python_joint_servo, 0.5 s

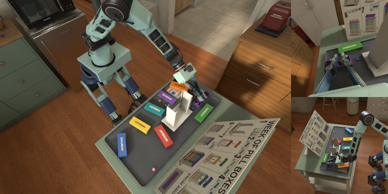R joints 3 44 37 121 -132 53 -40, 619 175 49, 81 -5 -58, -7 -100 0, 12. Torso joints 325. Camera 751 -319 717, -44 37 -82, 73 68 -9
arm.servo_j([0.059, 0.776, 0.642, 2.103, -2.297, 0.925, -0.703])
arm.gripper.move(0.012)
torso.move(0.325)

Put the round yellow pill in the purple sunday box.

arm.servo_j([0.056, 0.781, 0.641, 2.107, -2.306, 0.936, -0.694])
arm.gripper.move(0.027)
